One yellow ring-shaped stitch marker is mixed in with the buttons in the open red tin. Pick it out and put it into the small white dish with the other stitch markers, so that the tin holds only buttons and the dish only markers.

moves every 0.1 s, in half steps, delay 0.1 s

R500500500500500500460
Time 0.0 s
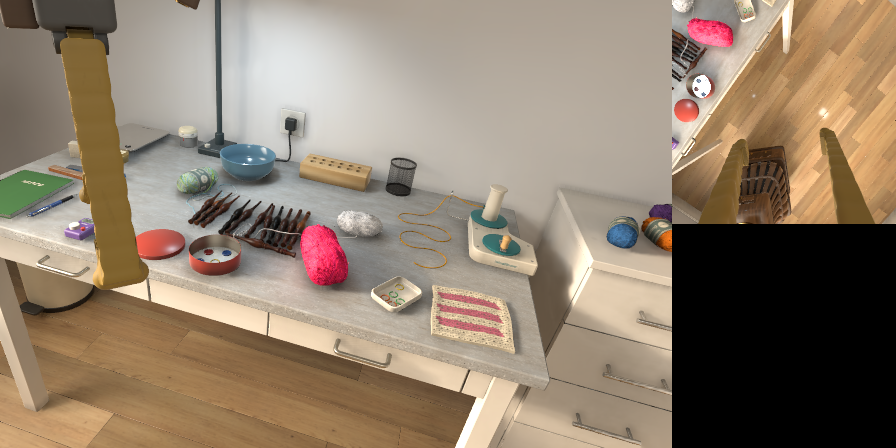C530 R452566345500600500550500413140

R499508516501500498460
R501522540501500496460
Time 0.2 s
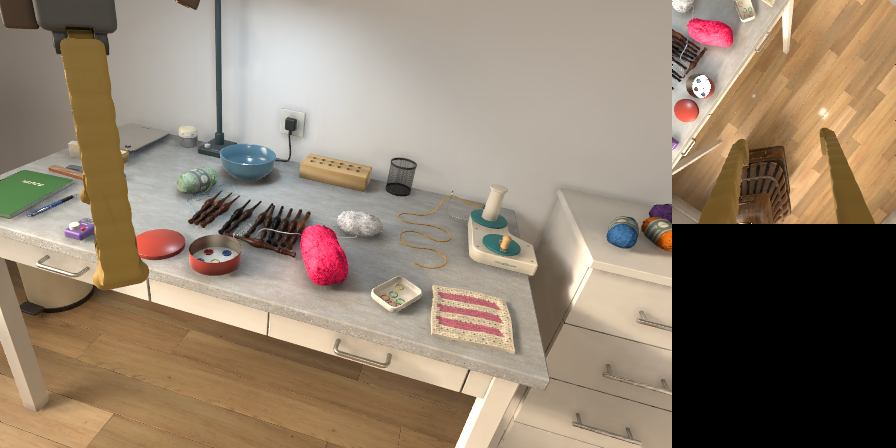C530 R452566345500600500550500413140

R500534563504500495500
R501544582506500493460
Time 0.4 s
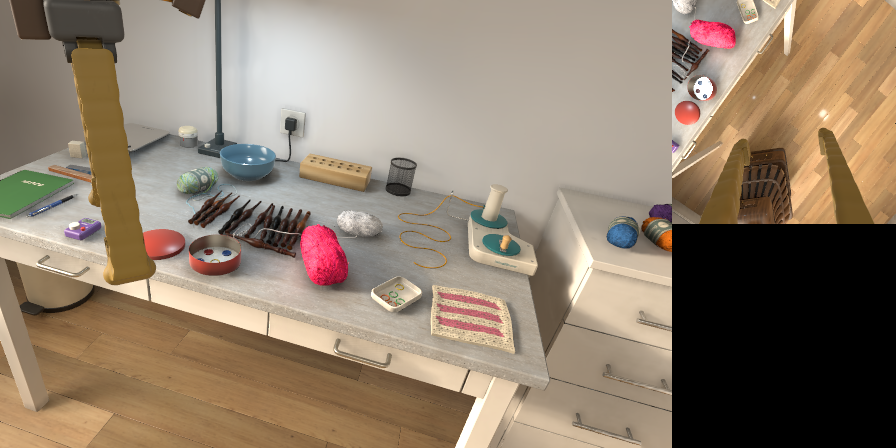C530 R452569351502600500550499413131

R500550592507500492460
R501550594507502490460
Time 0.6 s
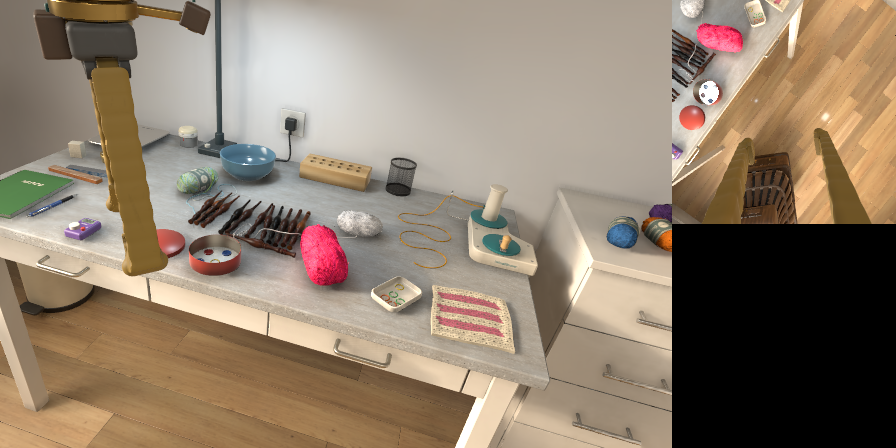C530 R452576363505600502550499413110

R501550594507502490460
R502552592507500492460
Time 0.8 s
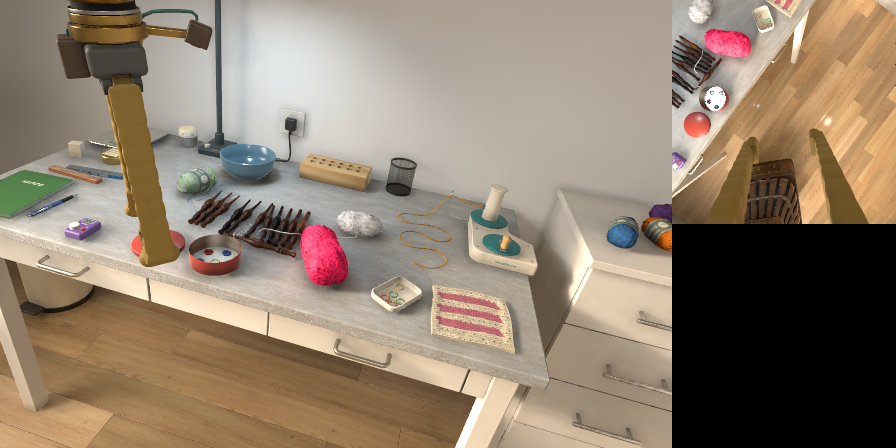C530 R452582374509600504549499413092

R499554594507500492460
R501552594507500490460
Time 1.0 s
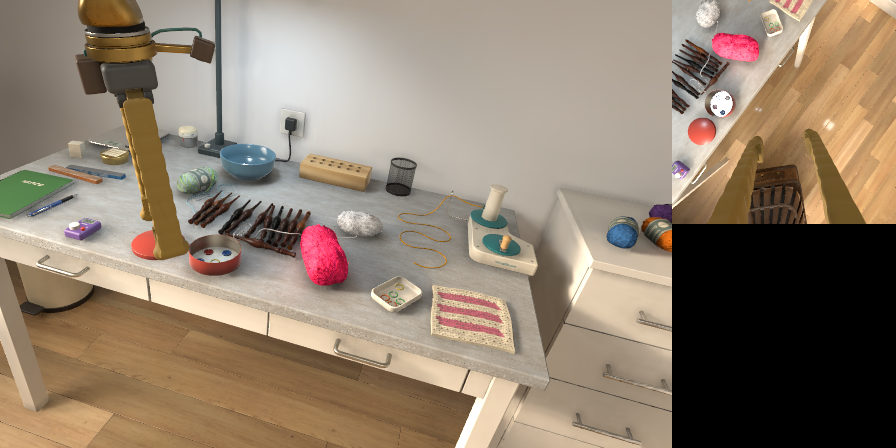C530 R453586381511599505549499413078

R501550594509500490460
R501552594509500492460
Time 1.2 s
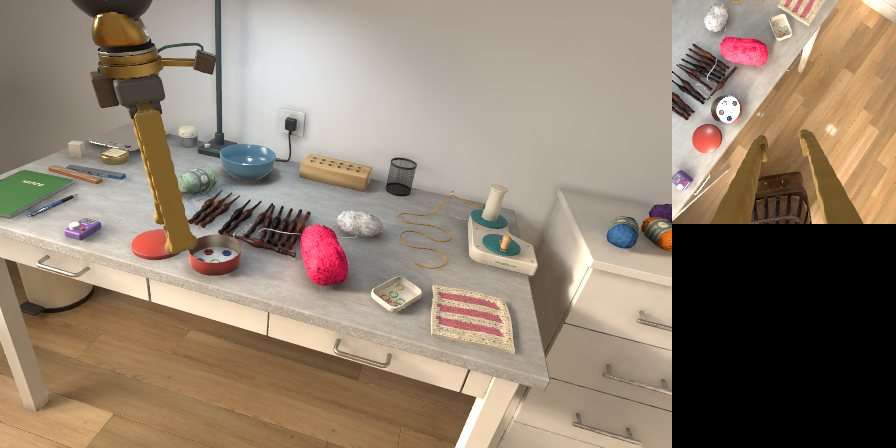C530 R453592392514599506549498413060

R501552594509500492460
R500552592507500490466
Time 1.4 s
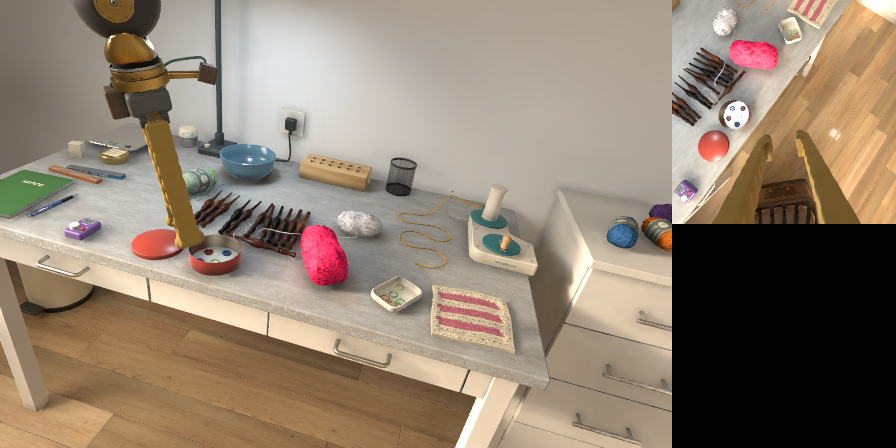C530 R453599405518598509549499413038

R500554592507500490500
R501556594509500490500
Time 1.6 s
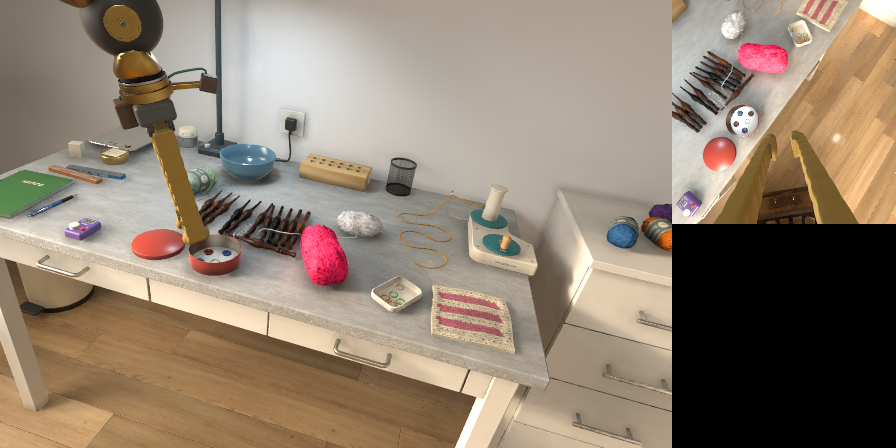C530 R453605415521597510548499412020

R502556592509500490500
R500558590507500492500
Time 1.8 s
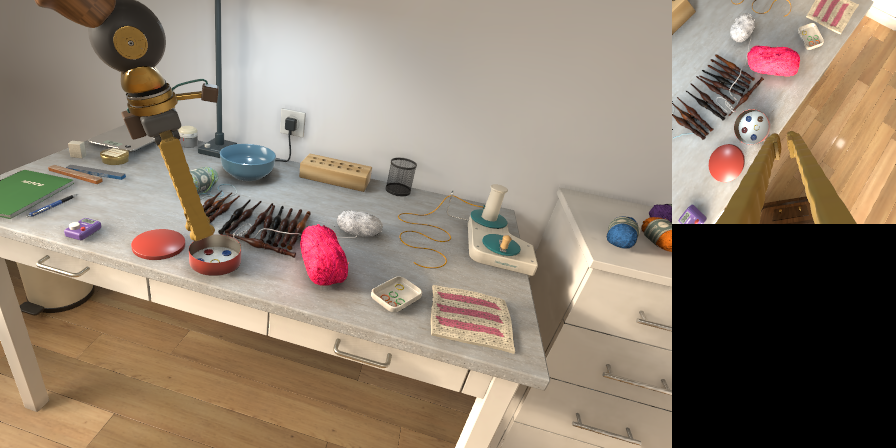C530 R453612425525596512548499412013

R501554588507500492500
R501552582509500492500
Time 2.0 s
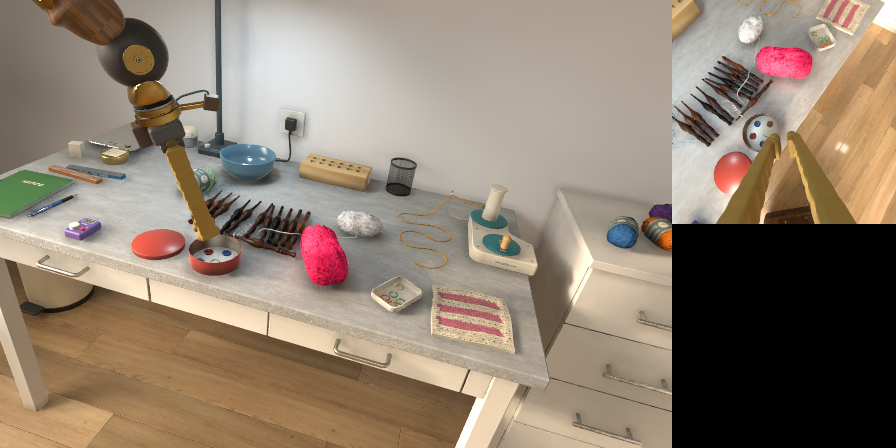C530 R453618435527595514548499412013

R500546569506500493500
R500538556
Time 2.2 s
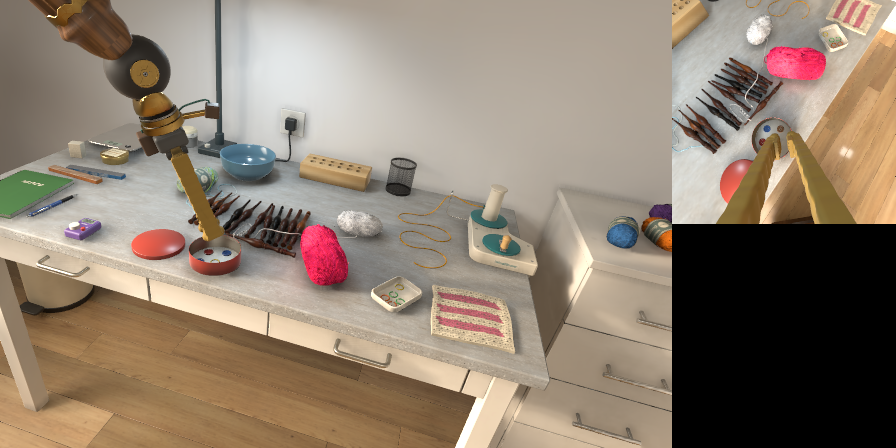C530 R453623443530594515547499412013

R499524537
R500510515
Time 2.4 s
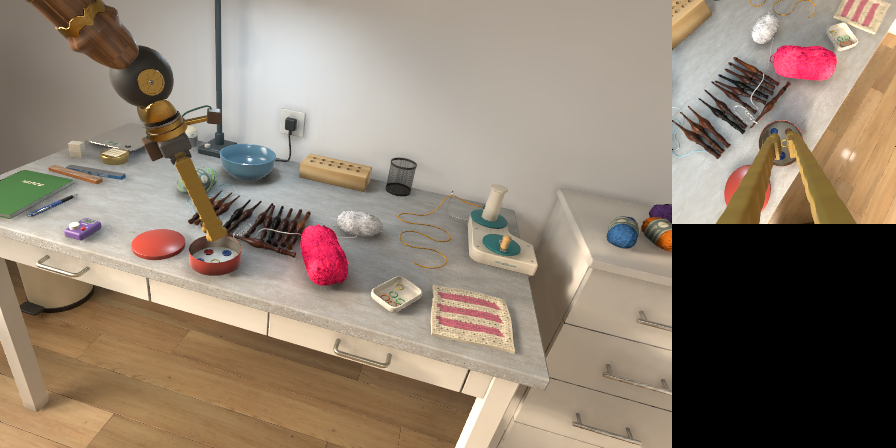C530 R453626447530594515547499412013

hold
hold
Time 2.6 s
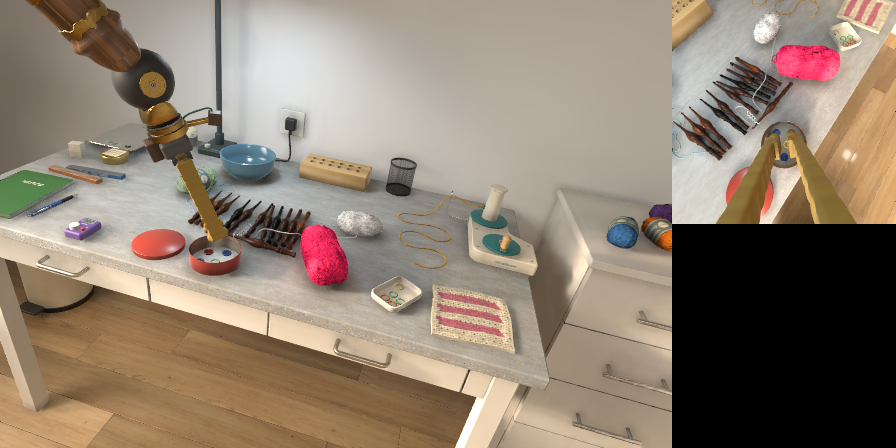C530 R453627448530594516548499412013

R502502501
R506522502
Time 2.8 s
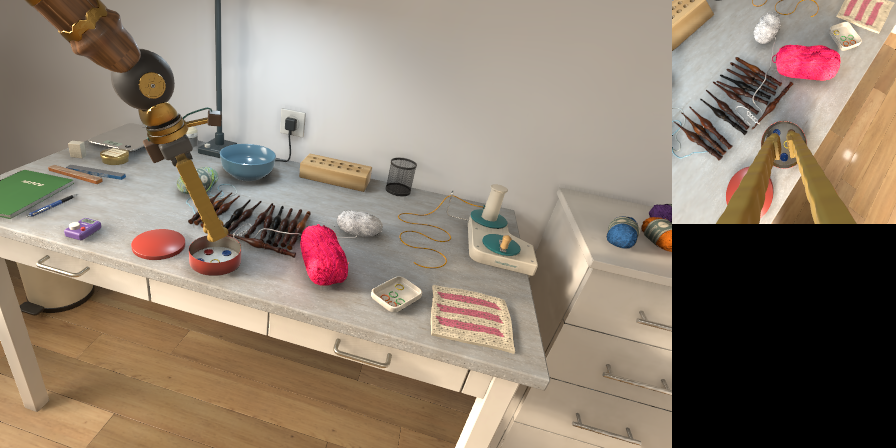C530 R453627448530594516548500412013

R508544502
R506552502
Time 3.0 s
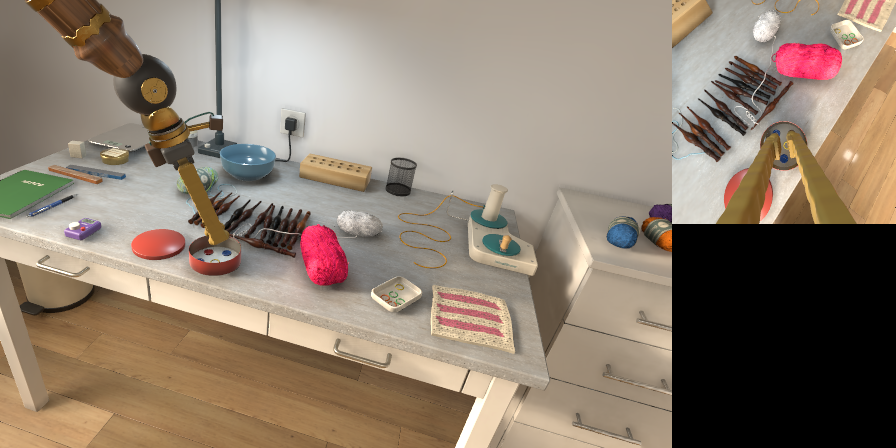C530 R454632448530594516548500412013

R502548501
R500540500
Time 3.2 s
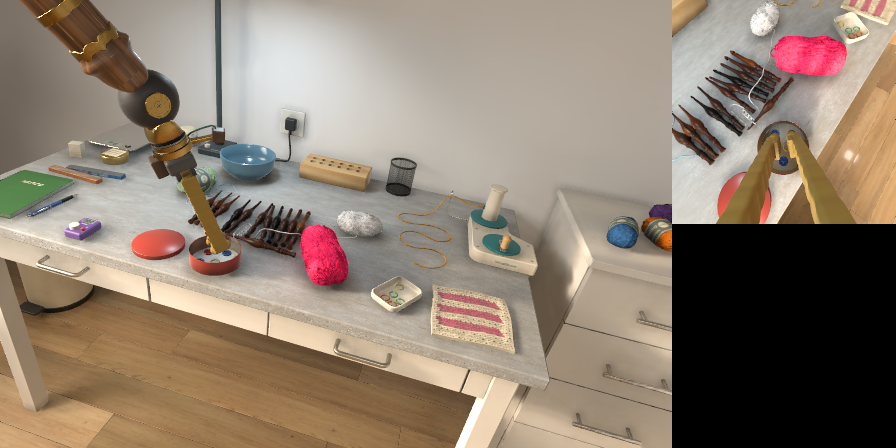C530 R455637448530594516548500412013

R500530500
R500520500
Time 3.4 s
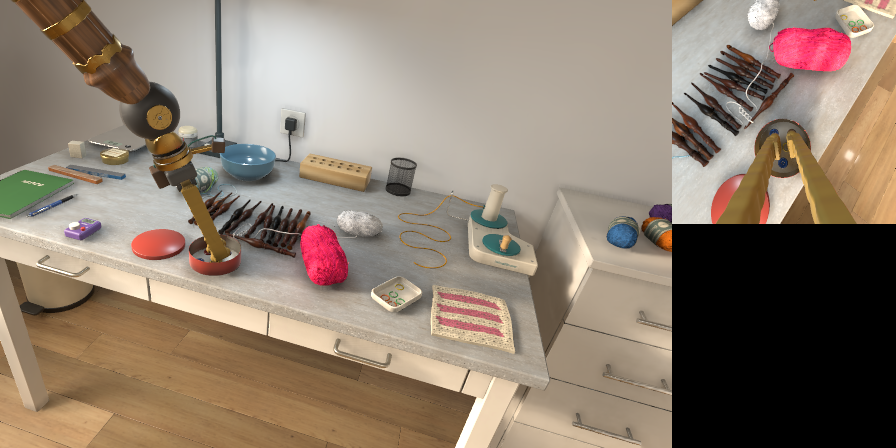C530 R454640448530594516548500412013

R500516500
R501510498
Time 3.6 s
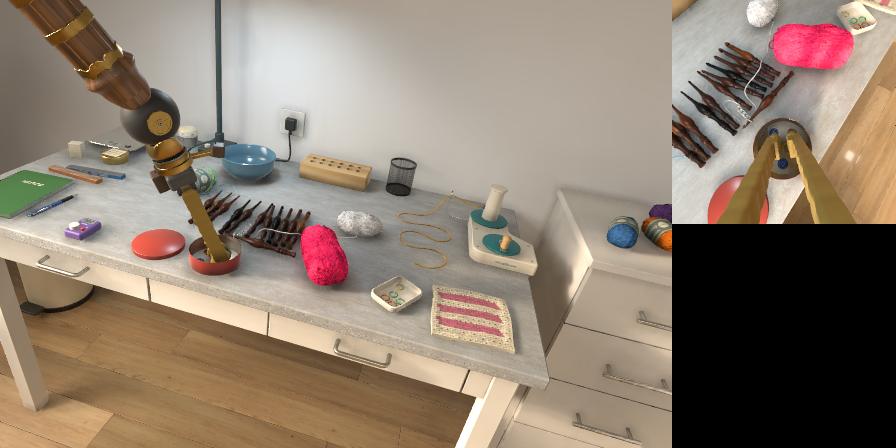C530 R455642448530594516548500412013

R501508496
R504508495
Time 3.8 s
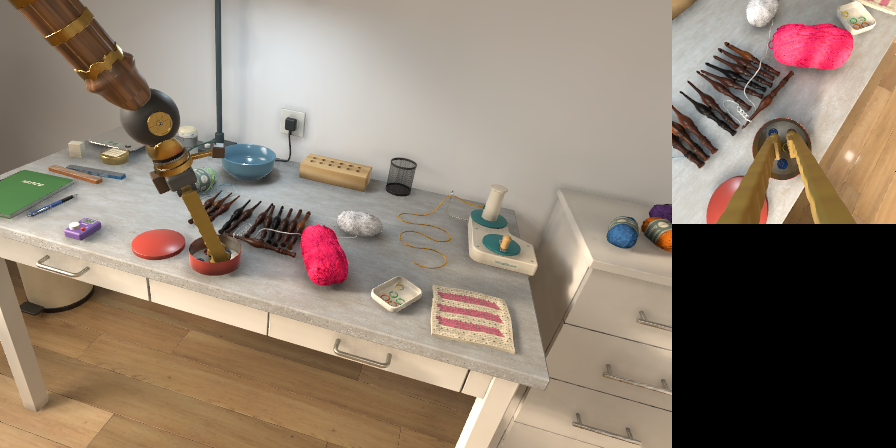C530 R455642448530594516548499412013

R504508493
R504510493
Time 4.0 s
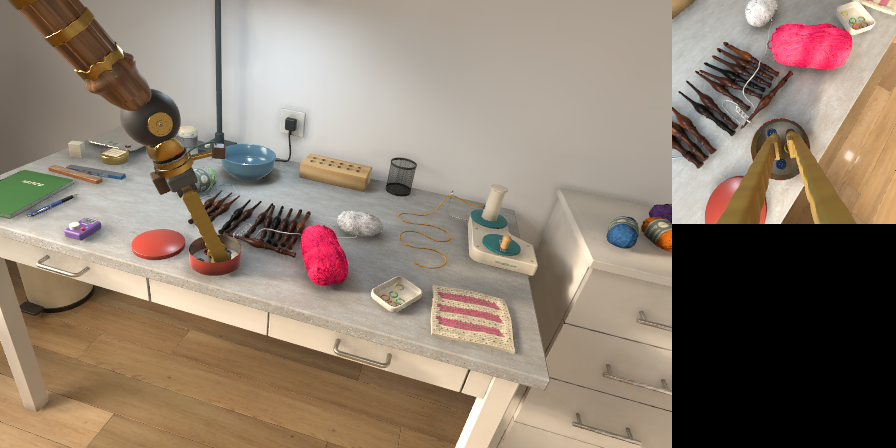C530 R455642447530594516548499412013

R504510493502500501487
hold
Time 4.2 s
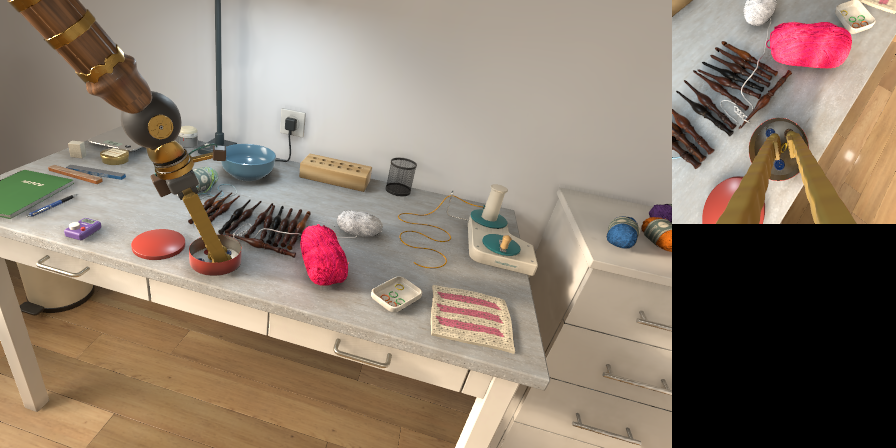C530 R455643447530594516548500412013

hold
hold
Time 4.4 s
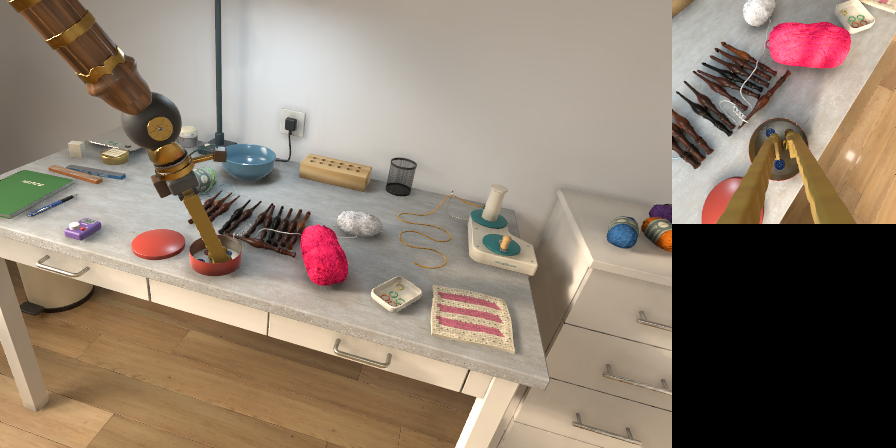C530 R456643446530594517548500412011

hold
hold
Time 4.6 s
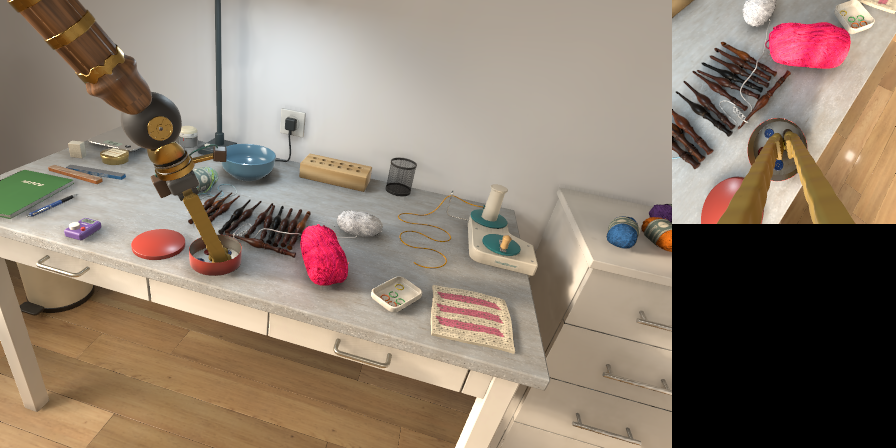C530 R456643446530594516548500412003

hold
hold
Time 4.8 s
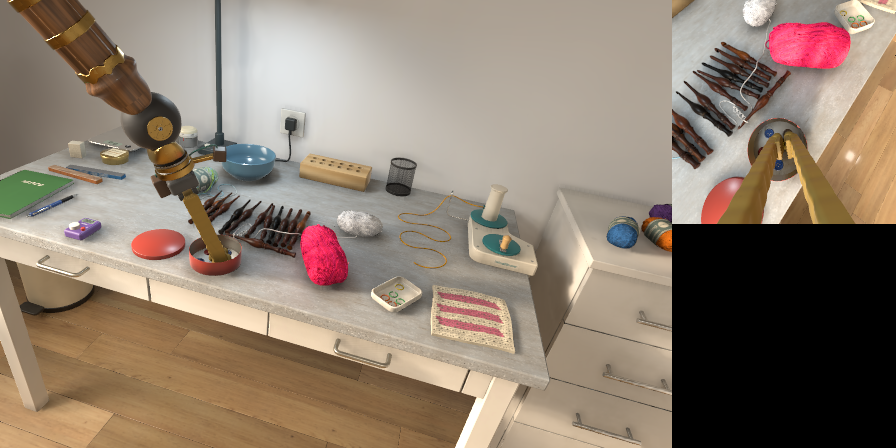C530 R456643446530594517548500412003

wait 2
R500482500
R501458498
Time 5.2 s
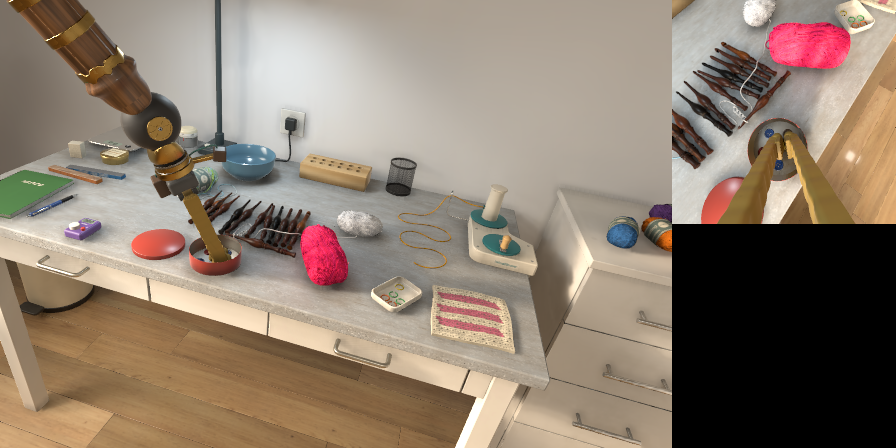C530 R456643446530594517548500412003

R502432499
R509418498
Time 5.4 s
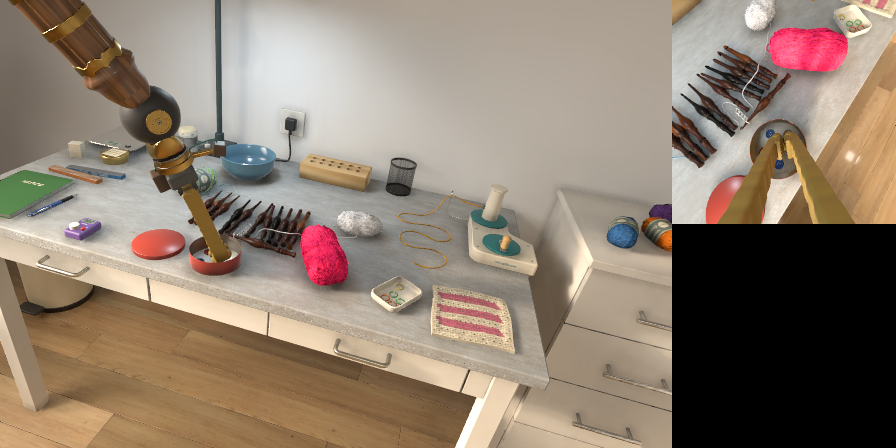C530 R456637446530594517548500412004

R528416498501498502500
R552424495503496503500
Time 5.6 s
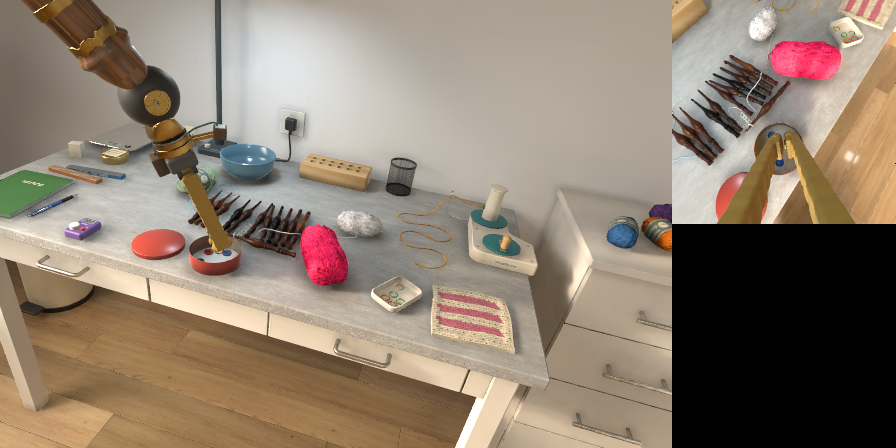C530 R457627446530594517548501412004

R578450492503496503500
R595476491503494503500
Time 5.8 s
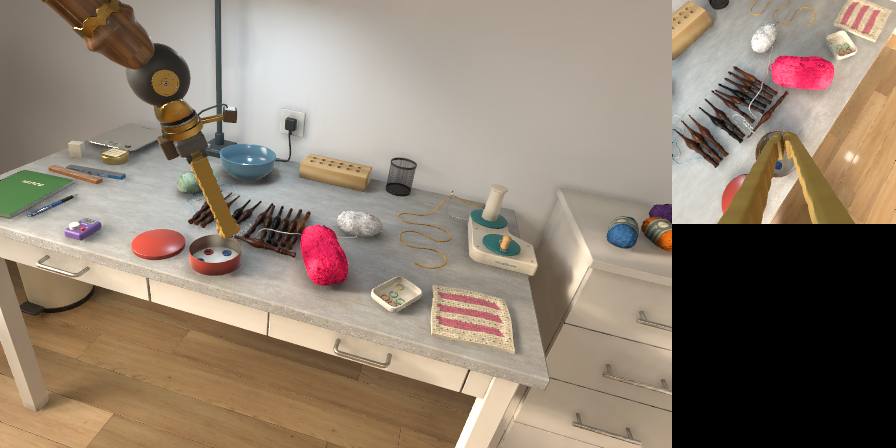C530 R464619445529594519549502413000

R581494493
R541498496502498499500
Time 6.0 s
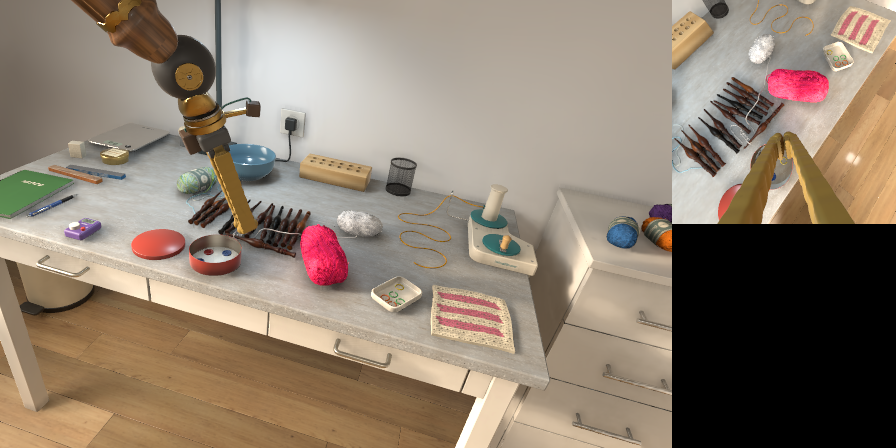C530 R472618444527594520551504414000

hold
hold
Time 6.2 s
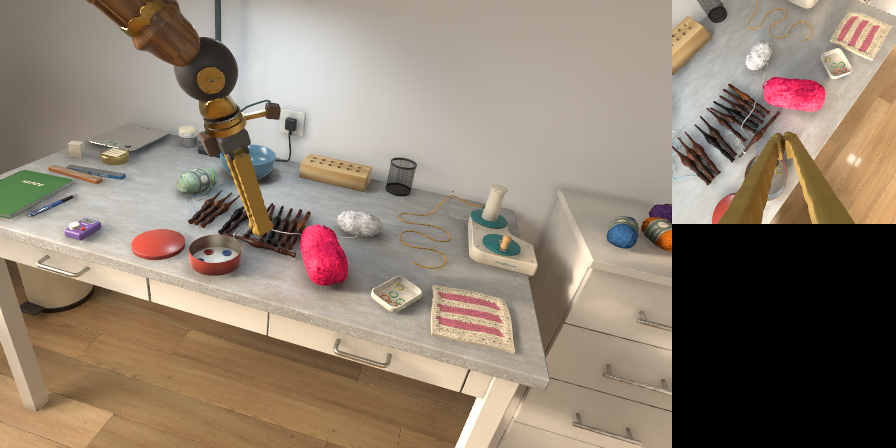C530 R478618444526594521552505415000

R479508506500494500540
R458520515500490500540
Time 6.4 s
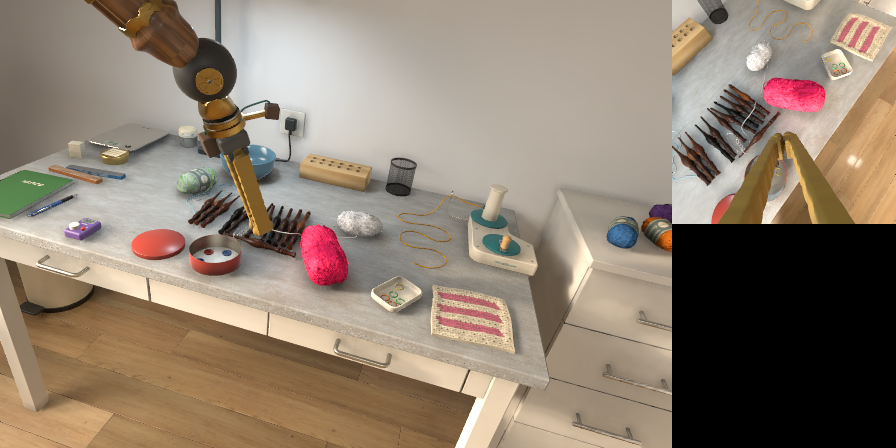C530 R477618444527594521552505415000

R440528520500486500540
R428532524502482501540
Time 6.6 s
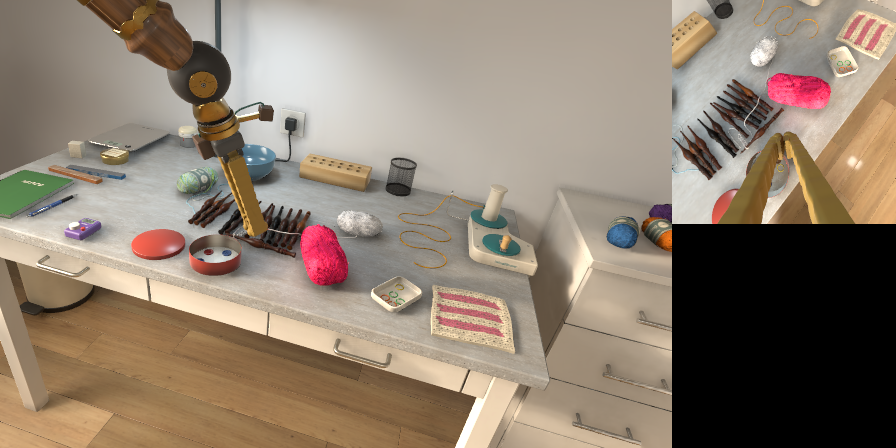C530 R471621446525594522556505417000

R426534526502482501540
R429534523500482500540
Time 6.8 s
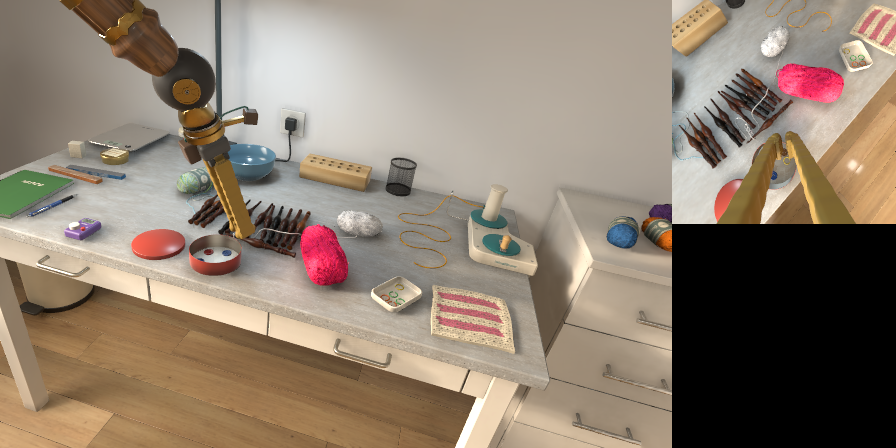C530 R463625449524594525562505422015

R437528521500484500540
R449522516501488502540
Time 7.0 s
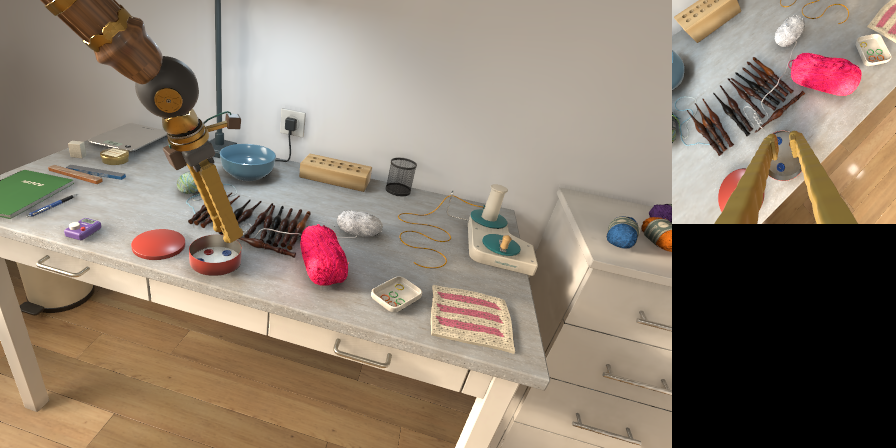C530 R457628451523594526566504425028

R472512508501492502540
R491506502501496502540
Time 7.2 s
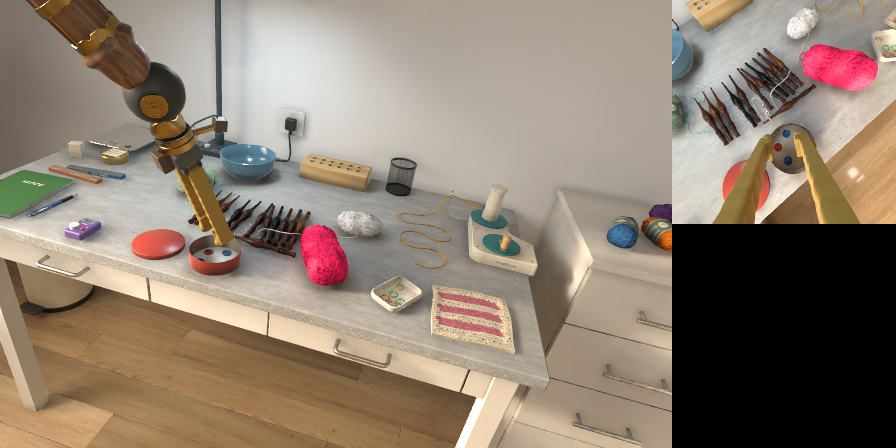C530 R451631453522594527570505428051

R498520499
R500538500
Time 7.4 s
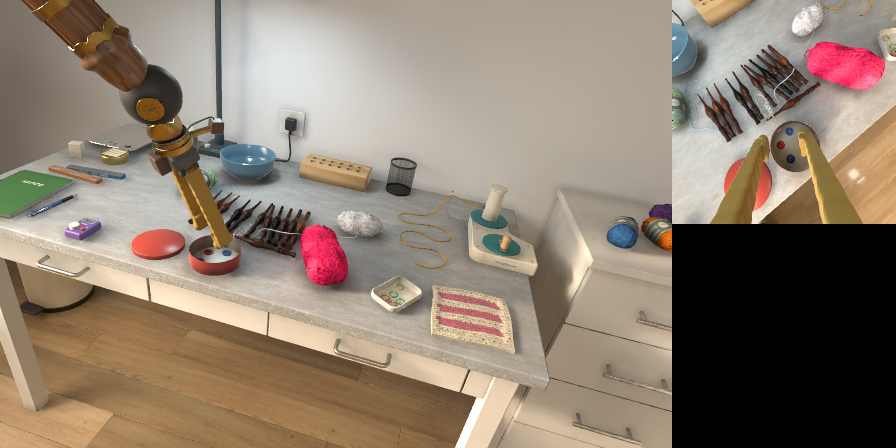C530 R450631453521594528570505429064

R500544500
R500538500
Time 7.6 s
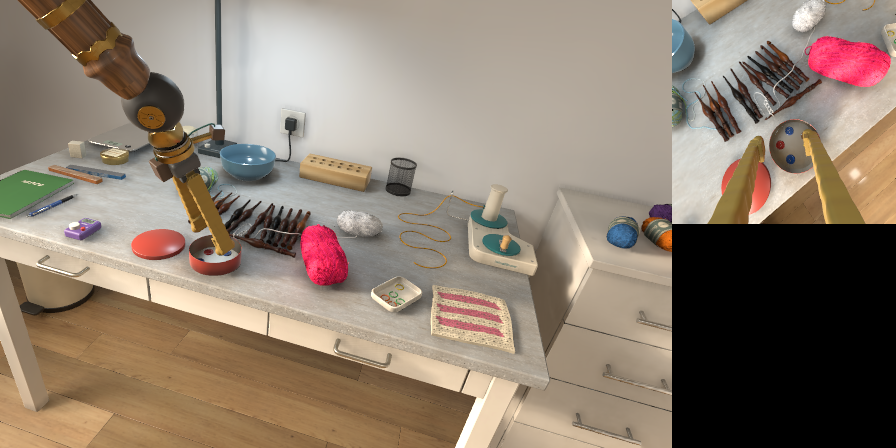C530 R450635453521594528570505429082

R500526500
R500518500500500500493
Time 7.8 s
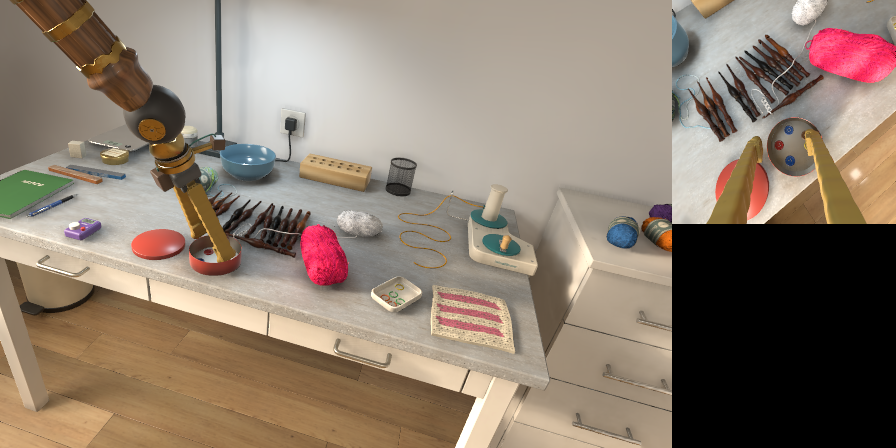C530 R450640453520594528570506429086

R502510499
R506504495501500498487
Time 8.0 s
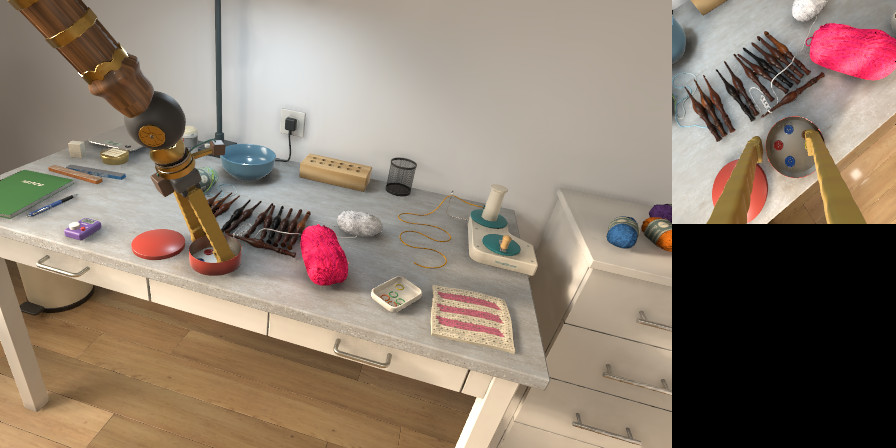C530 R450642453521594528570505429086

R502504499
R498504501500500500482
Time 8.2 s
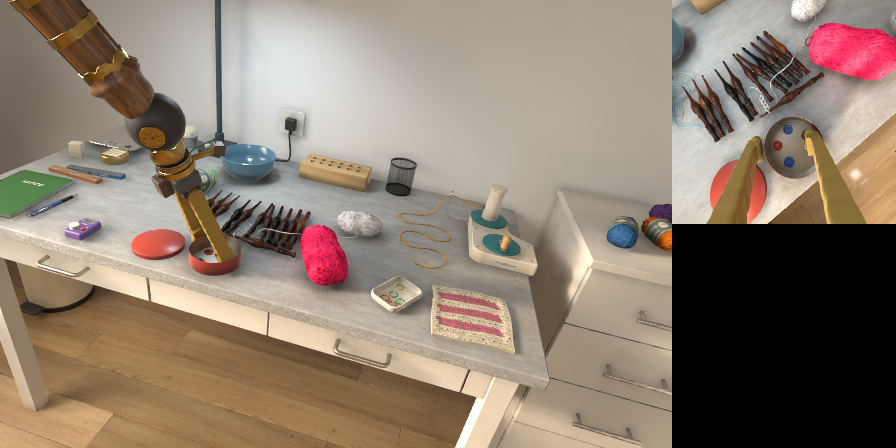C530 R451642452521594527570505429086

R497504503
R494502505501500502482
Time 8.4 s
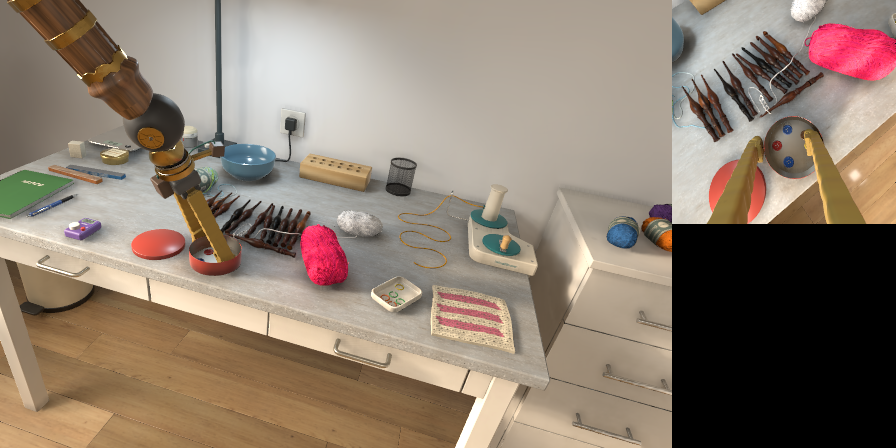C530 R451642452522594527570504429080

R494502505
R496502505502500501492
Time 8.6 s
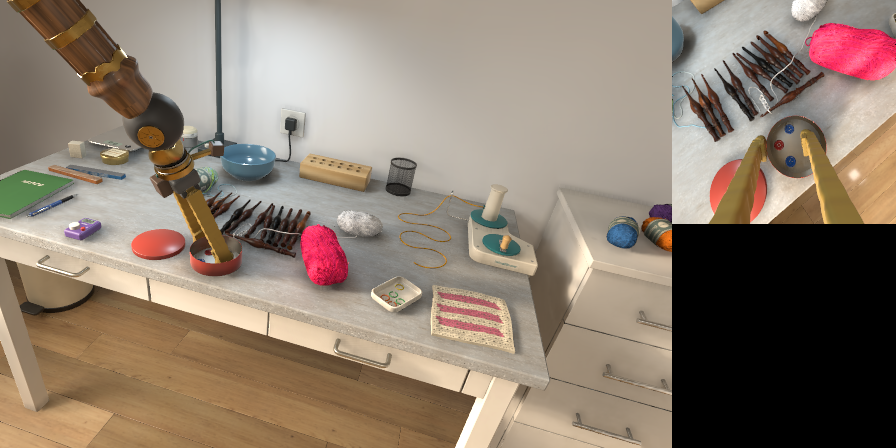C530 R450642453521594527570505429063

R496502505
R494502505501500502492
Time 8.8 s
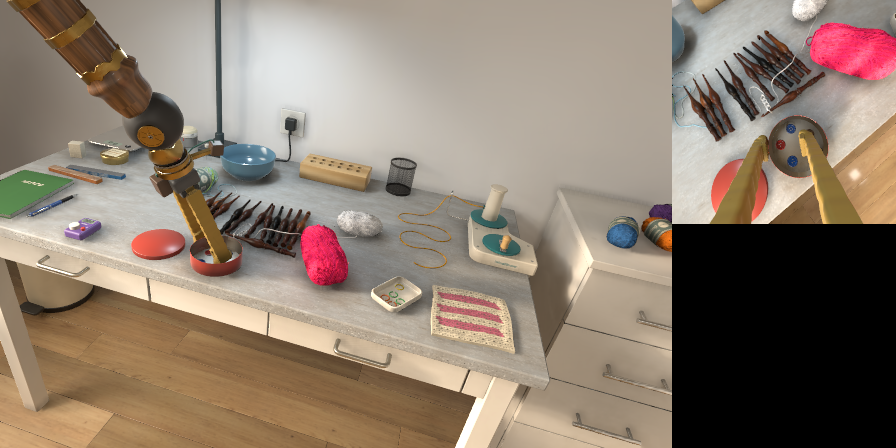C530 R450642453521594527570505429059

R494502505
hold
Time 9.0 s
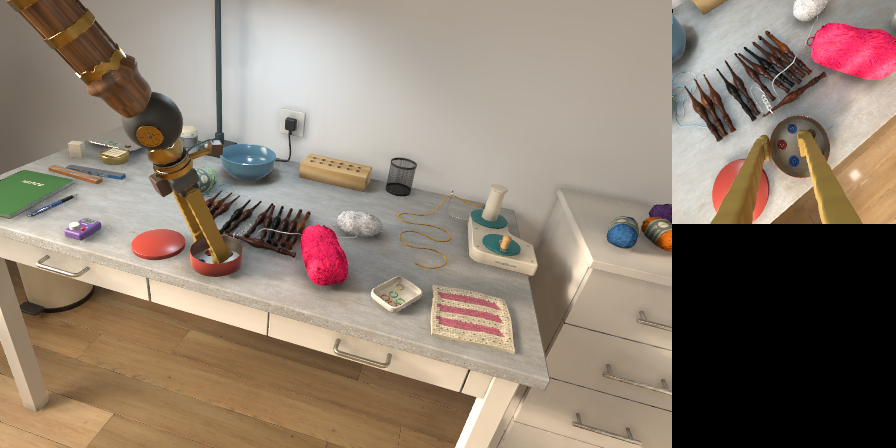C530 R449642454521594527570505429053

R497504503500500500500
R498500501500500500506
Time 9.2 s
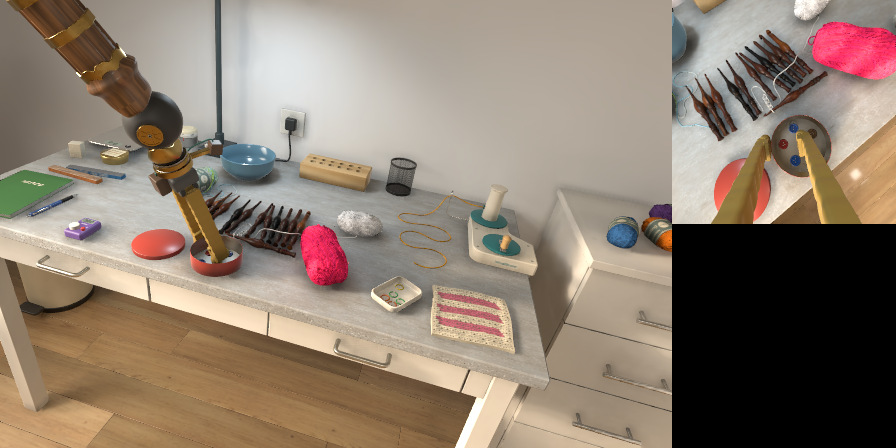C530 R449642454521594527570505429051

R497490503
R497474503
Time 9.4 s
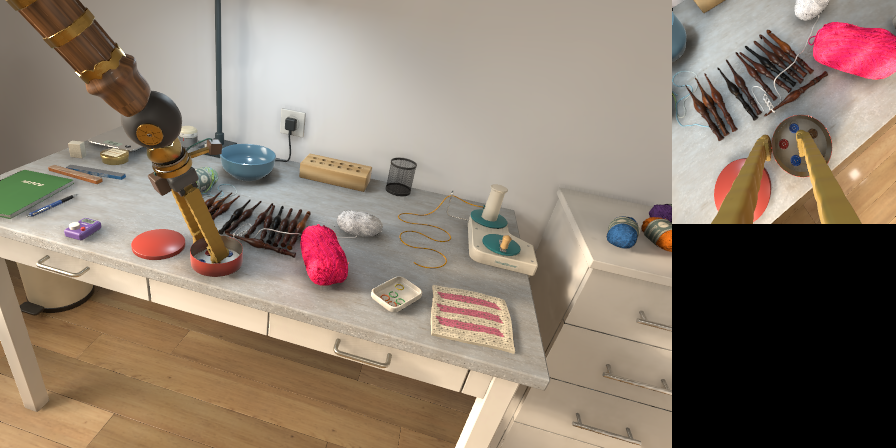C530 R449642454521594527570505429051

R499448504
R502434501500502500460
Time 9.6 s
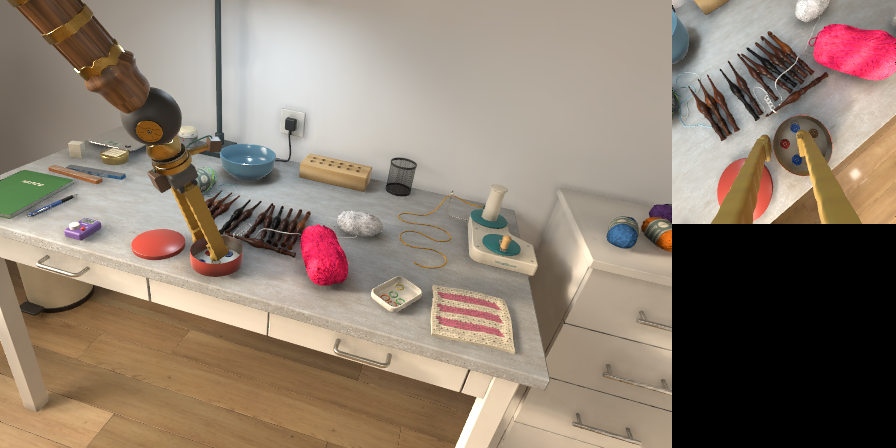C530 R448638455521594527570505429057

R509450492500512500460
R515476486499520498460
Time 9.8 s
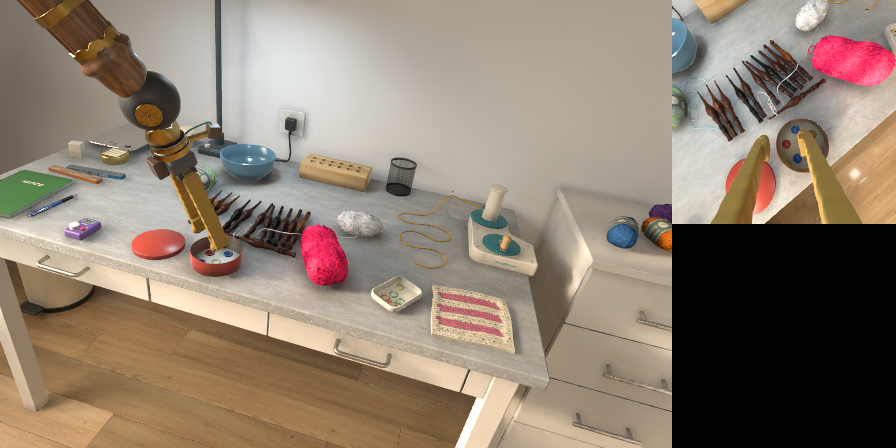C530 R449631455522594527569505428057

R516488482497524497460
R516490480495526496500
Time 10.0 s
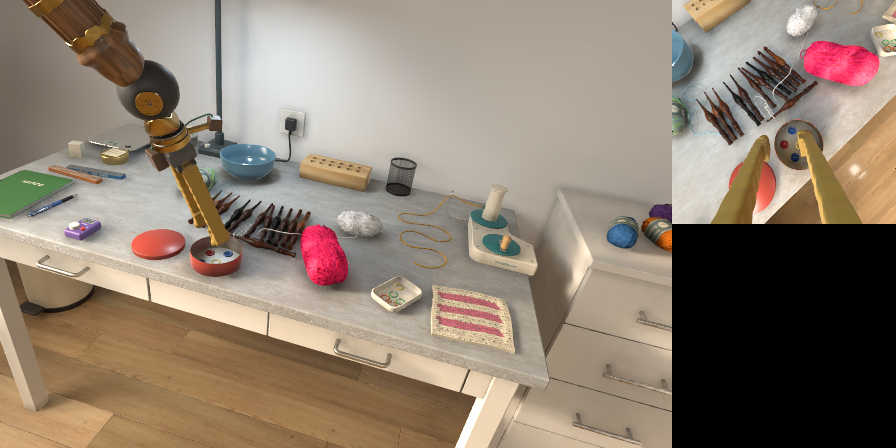C530 R450630453524594525564504424057

R518490480495526496461
R517488484497524497500
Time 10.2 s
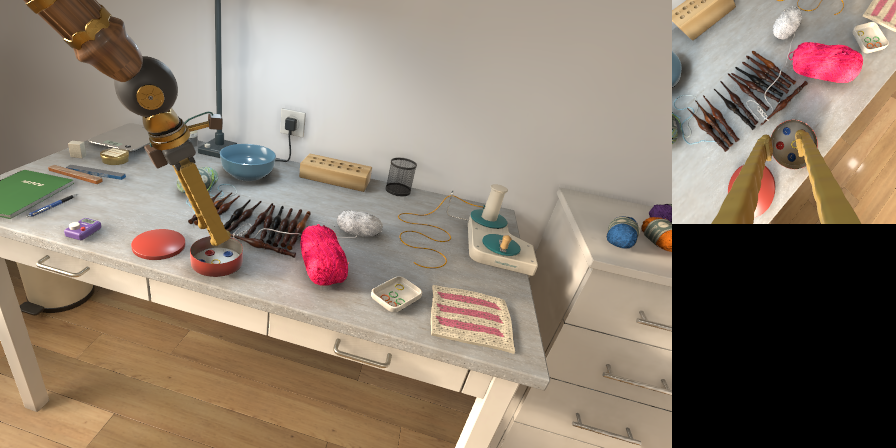C530 R452628450528594520555502416040

R511492491496514499500
R503498497498504499500
